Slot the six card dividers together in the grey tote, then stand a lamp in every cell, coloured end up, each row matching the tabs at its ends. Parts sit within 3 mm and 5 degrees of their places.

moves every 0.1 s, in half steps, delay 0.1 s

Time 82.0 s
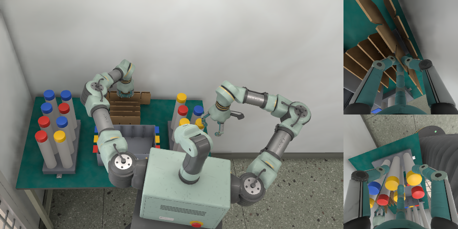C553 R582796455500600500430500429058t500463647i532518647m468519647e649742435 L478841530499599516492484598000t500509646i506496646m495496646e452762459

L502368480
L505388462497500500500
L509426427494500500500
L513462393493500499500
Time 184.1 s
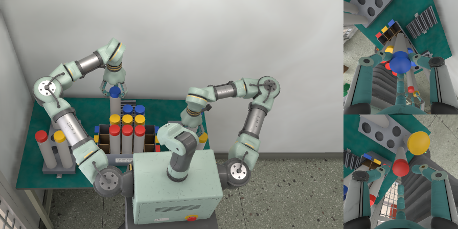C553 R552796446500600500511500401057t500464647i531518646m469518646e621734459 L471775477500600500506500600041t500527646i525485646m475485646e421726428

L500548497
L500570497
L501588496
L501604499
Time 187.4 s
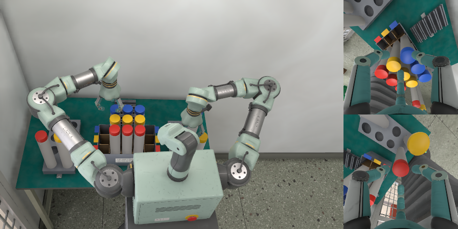C553 R552796446500600500511500401057t500464647i531518646m469518646e621734459 L464795472500600500505500600056t500536646i531482647m469482647e411739424

L360498390500494500500
L360500390499494501500
L363500392499494501500
L370500399499494501500
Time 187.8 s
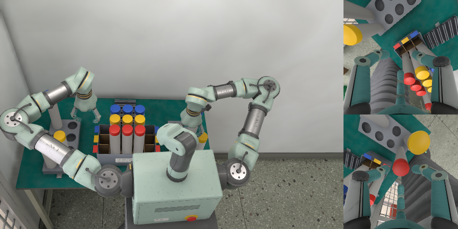C553 R552796446500600500511500401057t500464647i531518646m469518646e621734459 L440795455500600501502499600057t500536646i532482647m468481647e395741401

L391500412499494501500
L416498429
L445498453
L469498472499498501500
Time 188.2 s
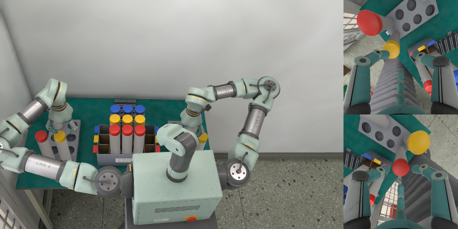C553 R552796446500600500511500401057t500464647i531518646m469518646e621734459 L420796440500600500498500600057t500536646i532482647m468481647e388747378

hold
L497496494
L500496497500500500500
hold
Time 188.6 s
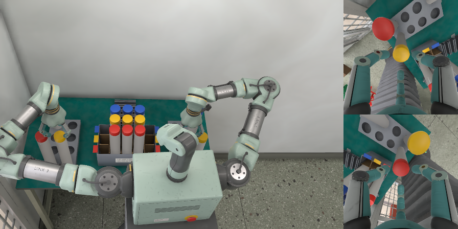C553 R552796446500600500511500401057t500464647i531518646m469518646e621734459 L416796436500600500497500600057t500536646i532482647m468481647e387749373

hold
hold
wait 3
L504496498
L506496500
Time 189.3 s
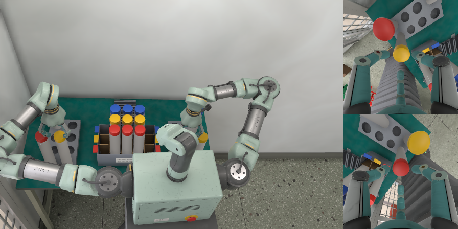C553 R552796446500600500511500401057t500464647i531518646m469518646e621734459 L416796436500600500497500600057t500536646i532482647m468481647e387749373

hold
hold
hold
R511498497500492500500 L501516499
R523498499500484500500 L501534499
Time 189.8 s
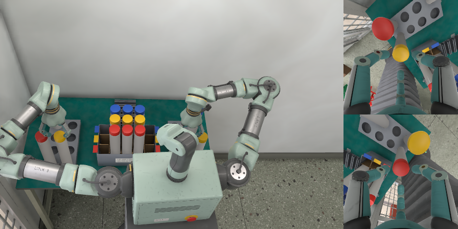C553 R552796446500600500511500401057t500464647i531518646m469518646e621734459 L416796436500600500498500600057t500536646i532482647m468481647e387749373

R545498500500470500500 L501548499
R567498504501458501500 L504550498t500496500i496502500m503502500
R581498503501450501500 L504540498t500495500m504503500
R584498503500448500500 L504526498i496502500m504503500
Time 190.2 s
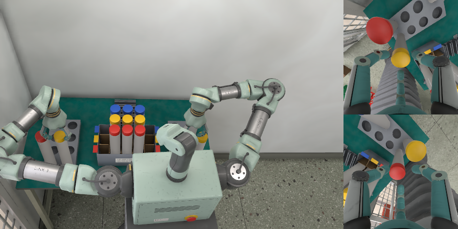C553 R557796446500600500525500403057t500464647i531518646m469518646e627734455 L416803437500600500497500600056t500536646i531482647m469482647e387751373

R568498502500458500500 L503512500t500495500i496502500m504503500
R548496500500468500500 Lt500496500i496502500m504502500
R525498499 Lt500495500i496502500m504502500
Lt500497499i495503498m505503498
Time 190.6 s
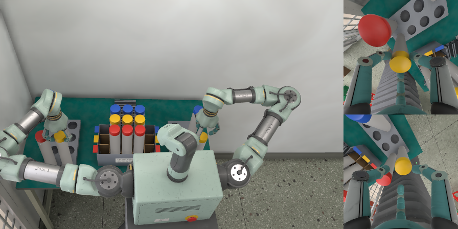C553 R569796447499600500549500413057t500464647i531518646m469518646e640734447 L416806437500600500497500600045t500530647i527484647m473485647e387752373

R504498498 Lt500489496i485509494m515509494
L501496499t500481492i475515488m524514488
L503482497t500479491i473516486m527515486
L503458497
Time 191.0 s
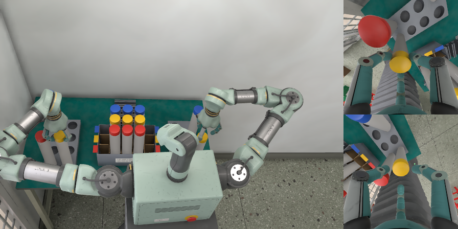C553 R571796447500600500552500415057t500464647i531518646m469518646e641734446 L416807437500600500497500600042t500528646i525485646m475486646e387752373

L503416497m526514486
L503380497
L503354500
L509348505
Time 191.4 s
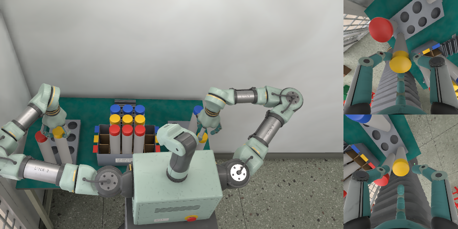C553 R571796447500600500552500414057t500464647i531518646m469518646e641734446 L416796437500600500497500600041t500528646i525485646m475486646e387749374

L527374524
L549410547500504500500e525434574
L576452568499518501500
L593478579499536501500
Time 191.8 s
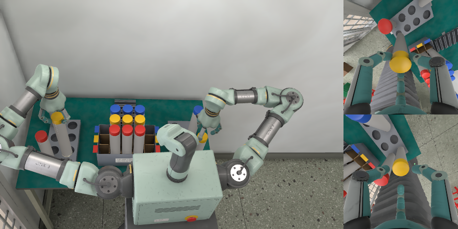C553 R571796447500600500552500414057t500464647i531518646m469518646e641734446 L419774440500600500498500600041t500528646i525485646m475486646e389739381

L602496575500558500500
L605502565501570499500
L610504554501562499500
L614504546501544499500
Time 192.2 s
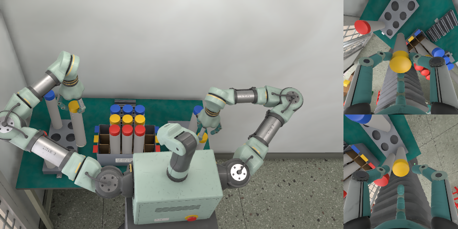C553 R571796447500600500552500414057t500464647i531518646m469518646e641734446 L435772453500600499526501597041t500528646i525485646m475486646e396732398

L607506537
L591504531
L563504519500502500500
L539500511
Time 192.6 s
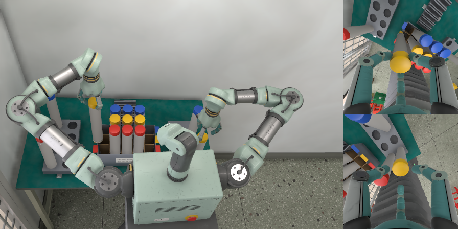C553 R571796447500600500552500414057t500464647i531518646m469518646e641734446 L453774460500600500544500590041t500528646i525485646m475486646e404730412

L519498503
hold
hold
Li475516486
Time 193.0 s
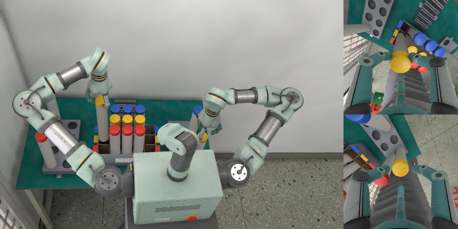C553 R571796447500600500552500414057t500464647i531518646m469518646e641734446 L458774462500600500544501590041t500528646i525485646m475486646e407730416

hold
hold
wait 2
R500498497 L498498496
hold
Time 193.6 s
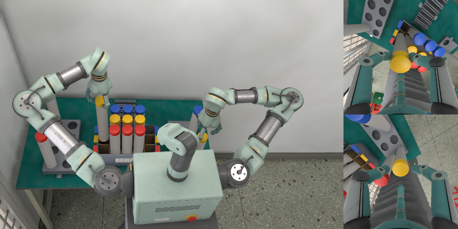C553 R571796447500600500552500414057t500464647i531518646m469518646e641734446 L458774462500600500544500590041t500528646i525486646m476486646e407730416

hold
hold
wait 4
R501516499 L501508499
R501534499 L503518500
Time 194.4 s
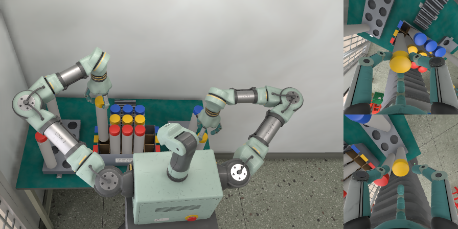C553 R571796447500600500552500414057t500464647i531518646m469518646e641734446 L458774462500600500544500590041t500528646i525486646m476486646e407730416

R501550499 L501534501
R501550499t500504500i497498500m503498500 L501546501t500479491m525515487
R501540499t500505500i496498500 L501568499
R500526497t500505500i496498500m504498500 L501588496
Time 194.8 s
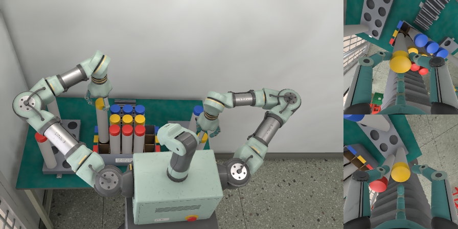C553 R571803447500600500552500414055t500465647i531518646m469518646e641739448 L458779463500600500544500590041t500528646i525486646m476486646e406733417

R500514497t500505500i496498500m503498500 L500604494
Rt500505500i496498500m503498500 L498606496
Rt500505500i496498500m503498500 L500588497
Rt500504499i496497499m504497499 L501564499
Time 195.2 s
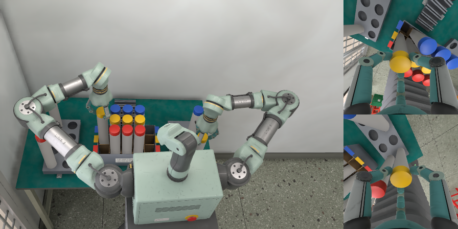C553 R571807447500600500552500414045t500471647i527516646m473516646e641741448 L458796463500600499544501590041t500528646i525486646m476486646e404743417

Rt500512495i485491494m515491494 L503538497
R503498497t500519491i476485487m524486488 L503524497
R501484496t500521490i474484485m526485486 L501514496
R500464497t500520491i474484486 L500508497
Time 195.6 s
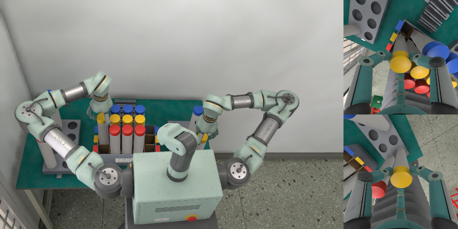C553 R571807447500600500552500414042t500473646i525515646m474515646e641741448 L458805463500600500544500590041t500528646i525486646m476486646e404748418

R500426497 L500504497
R500392500
R501364499
R497354500 Lt500484494i480513491m519511491
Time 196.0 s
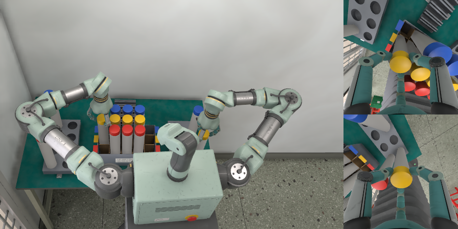C553 R571797447500600500552500414041t500473646i525515646m474515646e641735447 L458807463500600500544500590041t500528646i525486646m476486646e404749418

R488370513 Lt500494498i493505498m507504498
R472400534 Lt500501500i501500500m499500500
R444440562 L501496499t500502500i502499500m498499500
R415472582 L500494500t500503500i502499500m498499500
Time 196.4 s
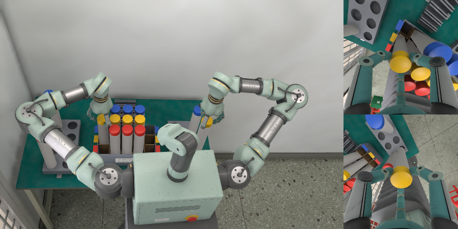C553 R569775450499600500552501414041t500473646i525515646m474515646e639723443 L458807462500600500544500590043t500530646i526485647m475486646e404749418

R384492584 L500480500t500503500i502499500m498499500
R362500569 L499462499m498499500
R351504546 L495440493500496500500m498499500
R348504525 L487432488500490500500t500502500i502499500m497498500
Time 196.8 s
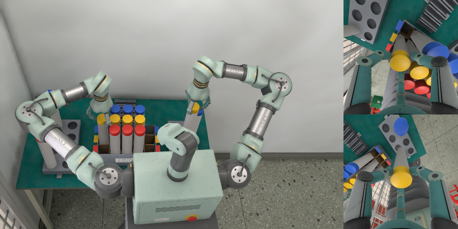C553 R552772464500600499552499415041t500473646i525515646m474515646e621719453 L458804463500600500544501590049t500533646i529484647m472484646e404748418

R352504506 L466444478500472500500t500503500i502498500m497498500
R360504495 L443468468500452500500
R382504491 L419486459500432500500i501499500
R410504489 L401496451500418500500
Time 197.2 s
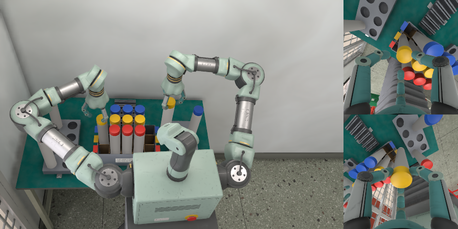C553 R527773467500600500552500415041t500473646i525515646m474515646e597718460 L453795460500600500531500595055t500536646i531482647m469482646e401743413

R443500492 L391498448501410501500i501500500
R470498494 L390498446501408501500
R489496498 L391498445500408500500
Ri474485487m526486487 L391498445500408500500
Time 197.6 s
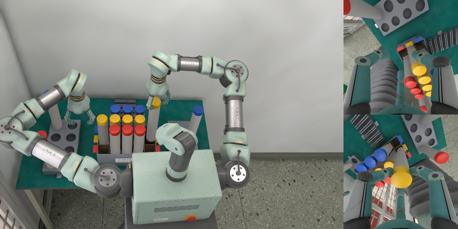C553 R514774466500600500552500414041t500473646i525515646m474515646e585719461 L435795452500600500482500598056t500536646i531482647m469482647e393747397

L388498445499408501500
L388498445499408501500
L391498448499410501500
L400498450500416500500
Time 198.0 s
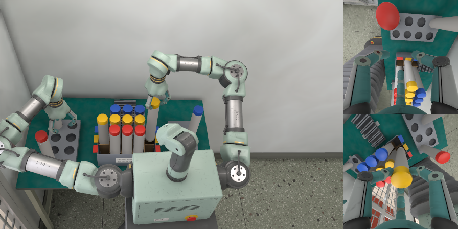C553 R513774466500600500552500414041t500473646i525515646m474515646e584719461 L416795444500600500434500575057t500536646i532482647m469482647e388750380

L419498459500432500500
L440498468499448501500
L462498479500466503500
R504498498 L478498488500480503500
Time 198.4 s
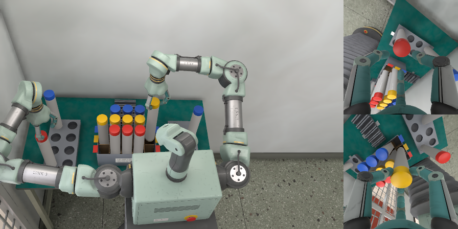C553 R513774466500600500552500414041t500473646i525515646m474515646e584719461 L400796436501600500409501540057t500536646i532482647m469482647e386753369

hold
L498496496
hold
L503496497500500500500
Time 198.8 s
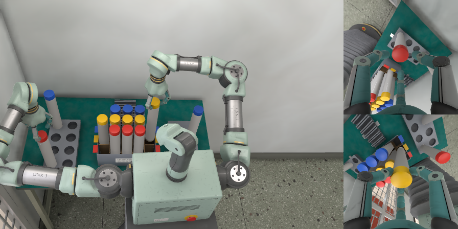C553 R513774466500600500552500414041t500473646i525515646m474515646e584719461 L397796435500600500405500532057t500536646i532482647m469482647e386753367

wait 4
R506496497 L504496498
Ri474485486m527487487
hold
hold
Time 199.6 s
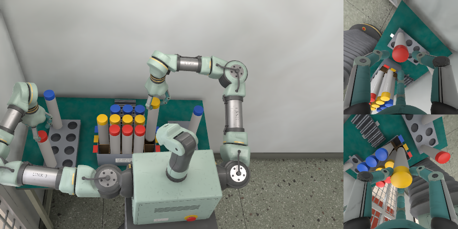C553 R513774466500600500552500414041t500473646i525515646m474515646e584719461 L397796435500600500405500532057t500536646i532482647m469482647e386753367

hold
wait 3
R501508499 L504514498
R501520499 L504534498
R501536499 L503548497
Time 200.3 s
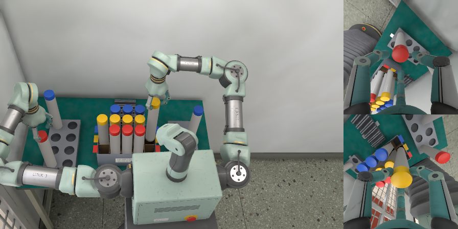C553 R514775466500600500552500414041t500473646i525515646m475516646e584719461 L397797435500600500405500532057t500536646i532482647m469482647e386753367

R503548500 L503550497t500496500i496502500m504502500
R504568498 L503540497
R504586498 L503526497t500495500i495502500m504502500
R503604497 L501512499t500496500i495503500m504502500
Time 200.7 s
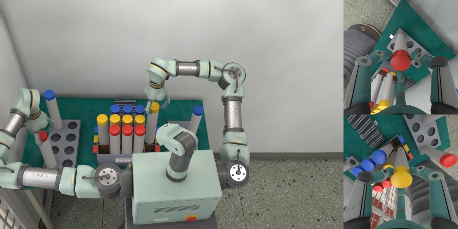C553 R513784466500600500552500414041t500473646i525515646m475516646e584724463 L397805435500600500405500532050t500533646i529483647m472484646e386755366

R503608497 Lt500496500i496503500m504502500
R503592497 Lt500498500i496503500m501501500
R503566497 Lt500493498i490506497m509505497
R501540499 Lt500485494i480511491m519511491
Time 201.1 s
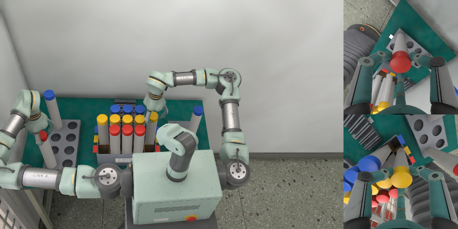C553 R514801466500600500552500414041t500473646i525515646m475516646e584735466 L397806435500600500405500532045t500530647i526485647m473485647e386755366

R500526497 L503496497t500478491i473515485m527516486
R501516496 L503480497t500479491
R503508497 L504456498
L503412500i475514486
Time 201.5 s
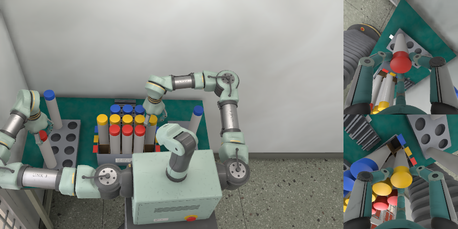C553 R513807466500600500552500414041t500473646i525515646m475516646e584739467 L397805435500600500405500532041t500529646i524486646m475485646e386755366

L504374498
L506348500
R503500497t500514494i479489490m521489491 L514346505e508446548
Rt500505499i493496498m507496498 L541378523e512438559
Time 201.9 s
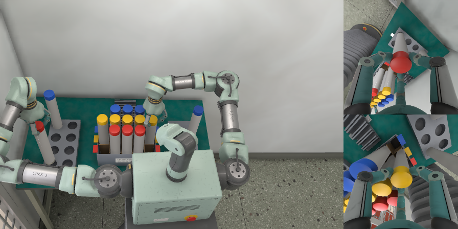C553 R513807466500600500552500414041t500473646i525515646m475516646e584740467 L397785435500600500405500532041t500529646i524486646m475485646e386752369

R501498499t500499500i501500500m499500500 L573416539e516434566
Rt500498500i502501500m498501500 L615456542
R504494498t500497500i502501500m498502500 L649480535
R504482498i502501500m498502500 L671496519
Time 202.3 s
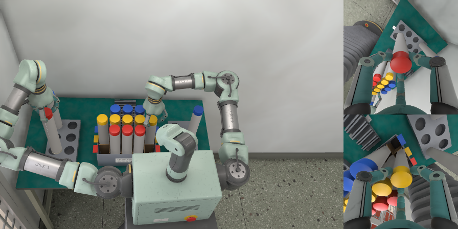C553 R513807466500600500552500414046t500471646i527516646m472517646e584740467 L410772441500600500405500532041t500529646i524486646m475485646e389742379

R504464498t500498500 L680502506
R507442498t500498500m500499500 L677504506
R517430502500502500500t500495500i502501500m498500500 L668506514
R544444510500506500500i503501500 L643506521
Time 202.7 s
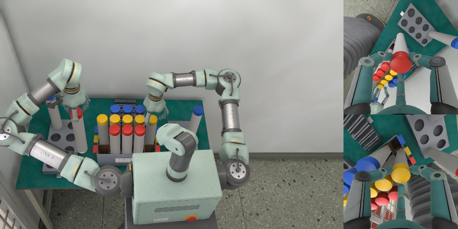C553 R514801466500600500552500414050t500468646i529517646m471518646e584737467 L439773444499600500405499532041t500529646i524486646m475485646e393739395

R578466524500512500500 L613506524
R614486535500518500500t500498500m498501500 L576504520
R638496544500522500500 L547502513
R653498549500524500500 L524498503
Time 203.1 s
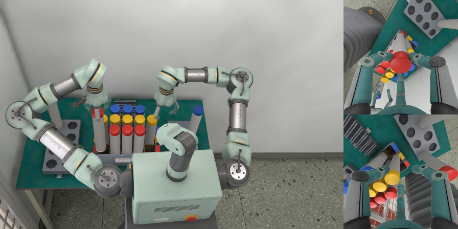C553 R527795471500600500545500411056t500464646i531518646m469518646e595732465 L457774448499600500405499532041t500529646i524486646m475485646e402739412

R655500549500524500500 L510498498
R651500547500524500500
R641500544500522500500
R617500535500518500500
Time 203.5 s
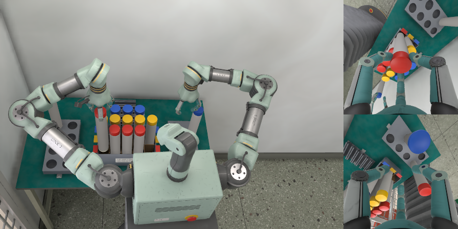C553 R553796480499600500533500405057t500463646i532518646m468519646e618733459 L459774448500600500405500532041t500529646i524486646m475485646e403740414

R589500527500514497500
R558498517500510497500
R533498511
hold
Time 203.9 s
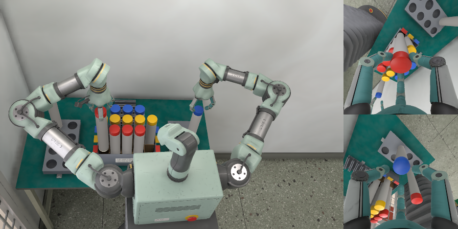C553 R567796484500600500525500403057t500463646i532518646m468519646e630734454 L459774448500600500405500532041t500529646i524486646m475485646e403740414

R506498500
hold
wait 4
R497496497
hold
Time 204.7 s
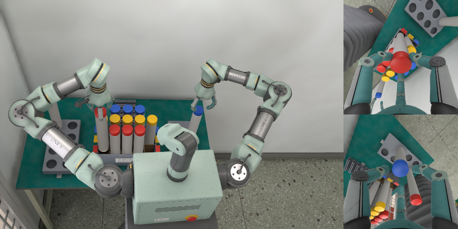C553 R569796485500600500524500403057t500463646i532518646m468519646e632734453 L459774448500600500405500532041t500529646i524486646m475485646e403740414

L500498497
hold
Lm525516486
hold
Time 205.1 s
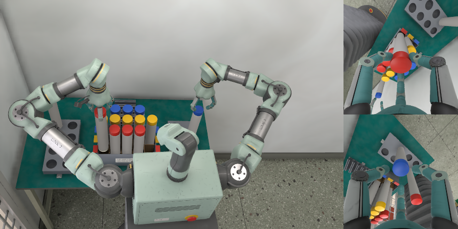C553 R568796485500600500524500403057t500463646i532518646m468519646e631734453 L459774448500600500405500532041t500529646i524486646m475485646e403740414

hold
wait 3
R501516499 L500506497
R503536497 L499518499
R503550497 L500534500
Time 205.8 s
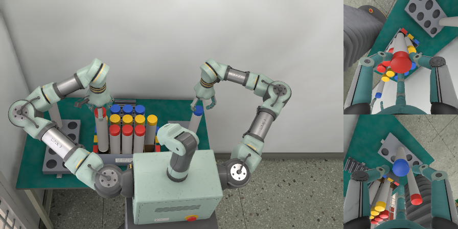C553 R568796485500600500524500403057t500463646i532518646m468519646e631734453 L459775448500600500405500532041t500529646i524486646m474486646e403740414

R503552497t500504500i497498500m503498500 L500548500
R501542499i496498500 L501568499
R501528499t500504500 L500588497
R500514497t500504500i496498500m503498500 L501604496
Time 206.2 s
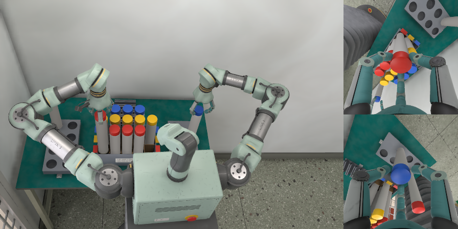C553 R568805485500600500524500403052t500466646i530517646m470518646e632739454 L458782449500600500405500532041t500529646i524486646m474486646e402745414

Rt500504500i496498500m503498500 L501606496
Rt500504500m503498500 L501588496
Rt500501500i501500500m503498500 L503562497
Rt500504499i495497499m505497499 L503538497
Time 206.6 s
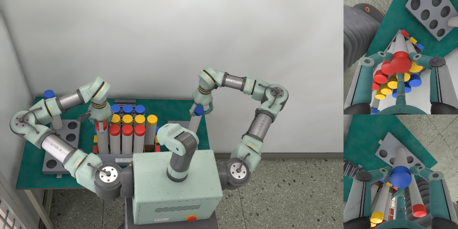C553 R568807485500600500524500403045t500470646i526515646m473516646e632741455 L458800448500600500405500532041t500529646i524486646m474486646e400756413

R503496497t500512495i484490493m515491494 L503522497
R503482497t500520492i474485487m524486488 L501514499
R503460497t500521491i474485486m525485487 L501508499
R501420499m525486487
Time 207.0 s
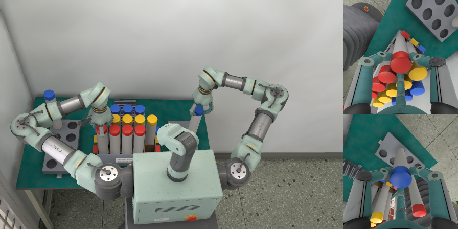C553 R568806485500600500524500403042t500472646i525514646m474515646e632740454 L458806448500600500405500532041t500529646i524486646m474486646e400760412

R500384497
R499356499
R494350497 Lt500484494i481511491m520512491
R472374501 Lt500495499i493504498m507504498
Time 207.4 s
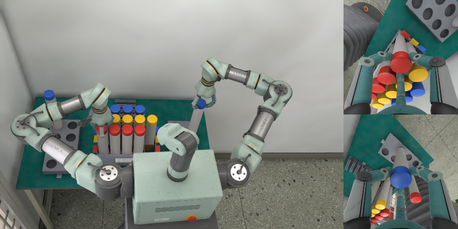C553 R568790485500600500524500403041t500472646i525514646m474515646e631731452 L459807449500600500405500532041t500529646i524486646m474486646e400760412

R442408507 Lt500501500i501500500m499500500
R399448511 L501496499t500502500i502499500m498499500
R365476510 L500492497t500503500i502499500m498499500
R340494501 L500478497i502499500m498499500
